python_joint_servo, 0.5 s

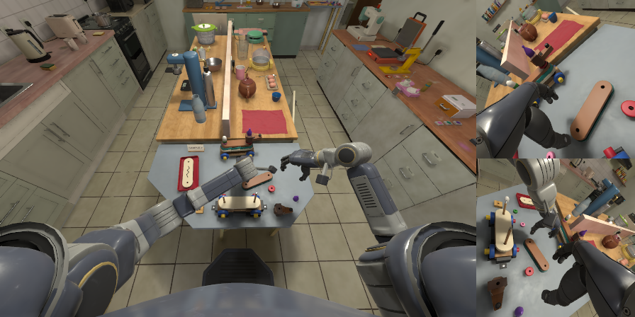R joints 78 41 -80 107 63 -78 -33, 430 -222 238, 0 0 -100, 65 76 0, 63, tips 15 8 124, 23 86 125, 7 86 125, -10 40 66, -21 39 60. L joints 0 32 -60 74 -3 -70 58, 503 -48 122, 0 0 -100, -100 5 0, 73, tips 15 -3 125, 24 -90 125, 6 -90 125, -10 -40 66, -22 -39 59. Torso joints 763. Base. Head 0 54. Camera 106 -2 794, 58 0 -82, 0 -100 0
right.servo_j([1.366, 0.713, -1.395, 1.861, 1.098, -1.360, -0.576])
right.gripper.move(0.063)
right.move_thumb(0.015, 0.008, 0.124)
right.move_index(0.023, 0.086, 0.125)
right.move_middle(0.007, 0.086, 0.125)
right.move_ring(-0.010, 0.040, 0.066)
right.move_little(-0.021, 0.039, 0.060)
left.servo_j([0.007, 0.561, -1.053, 1.300, -0.056, -1.228, 1.019])
left.gripper.move(0.073)
left.move_thumb(0.015, -0.003, 0.125)
left.move_index(0.024, -0.090, 0.125)
left.move_middle(0.006, -0.090, 0.125)
left.move_ring(-0.010, -0.040, 0.066)
left.move_little(-0.022, -0.039, 0.059)
torso.move(0.763)
base.move(0.000, 0.000, 0.000)
head.move(-0.001, 0.951)

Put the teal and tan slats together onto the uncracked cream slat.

right.servo_j([1.255, 0.872, -1.266, 1.361, 1.435, -1.454, -1.254])
right.move_middle(0.007, 0.087, 0.125)
right.move_little(-0.022, 0.039, 0.059)
left.servo_j([-0.437, 0.733, -0.916, 0.808, -0.088, -1.270, 1.539])
left.move_thumb(0.015, -0.003, 0.124)
left.move_middle(0.006, -0.091, 0.125)
left.move_little(-0.022, -0.039, 0.060)
head.move(-0.002, 0.949)
